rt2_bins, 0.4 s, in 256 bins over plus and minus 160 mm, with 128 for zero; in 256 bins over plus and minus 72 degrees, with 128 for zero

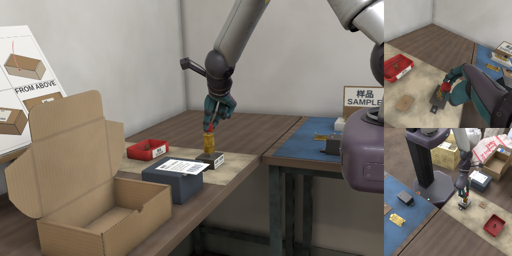R 554 -282 125, 34 0 -94, 0 -100 0, 21, tips 14 29 124, 24 65 126, 5 64 125, -10 43 56, -22 41 51. Base. Camera 93 828 431, 41 -88 -25, -91 -41 -6

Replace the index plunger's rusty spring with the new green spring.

0 128 128 125 128 128 128 188 124 95 142 131 147 134 128 145 135 128 128 128 128 128 128 128 128 128
